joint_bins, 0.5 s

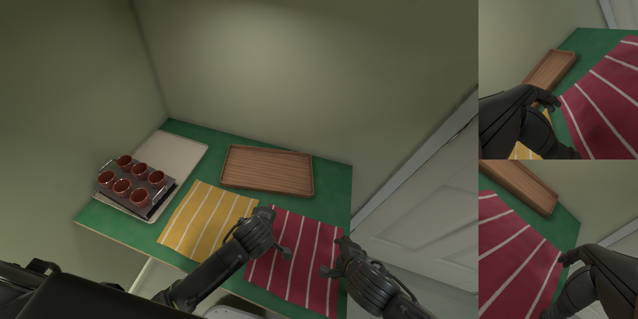R joints 1 54 -49 129 -4 -72 75, 356 -207 52, 2 0 -100, 99 -14 2, 81, tips 13 -11 103, 20 89 104, 5 90 105, -9 33 56, -18 33 50. L joints -3 5 -41 117 -19 -79 32, 385 3 73, 2 0 -100, -99 14 -2, 69, tips 12 2 105, 20 -80 106, 5 -80 105, -8 -34 55, -18 -33 50. Torso joints 818. Base. Head 14 50. Camera 126 19 684, 62 16 -76, 25 -97 0

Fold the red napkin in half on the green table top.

124 123 124 111 118 143 129 204 128 136 129 128 118 129 128 118 128 128 128 128 128 128 128 122 129 127 100 120 158 142 181 128 119 128 128 133 128 128 134 128 128 128 128 128 128 127 128 128 128 128 128 128
